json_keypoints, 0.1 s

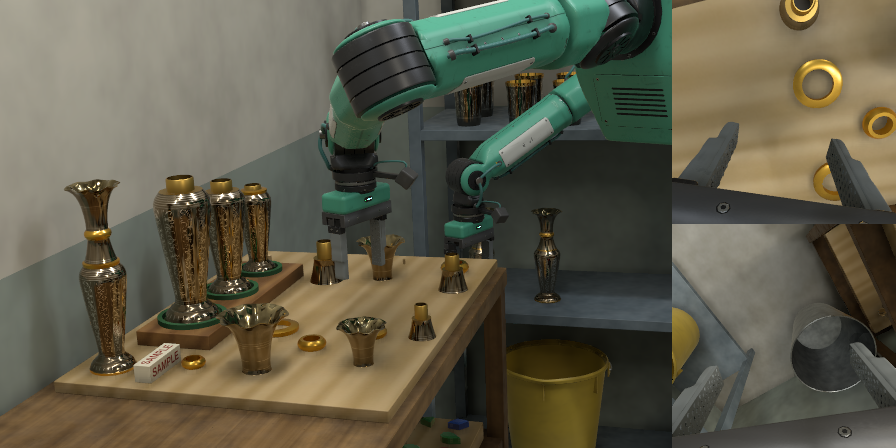R 561 -127 746, 0 0 -100, 0 100 0, 110. L 374 418 936, 0 -1 -100, -1 100 -1, 76. Base. Camera -692 1599 1394, 67 -71 -24, -74 -67 -6
{"right": {"points": [560.5, -126.8, 866.4, 560.8, -191.5, 746.2, 560.4, -61.5, 746.5]}, "left": {"points": [374.3, 418.3, 1056.2, 373.9, 465.9, 935.9, 374.8, 369.4, 936.4]}, "base": [0.0, 0.0, 0.000]}

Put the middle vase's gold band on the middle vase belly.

{"right": {"points": [560.6, -126.9, 866.3, 560.9, -191.7, 746.2, 560.4, -61.7, 746.4]}, "left": {"points": [345.5, 438.9, 1025.3, 344.9, 486.4, 905.0, 345.8, 390.0, 905.5]}, "base": [0.0, -0.2, 0.000]}
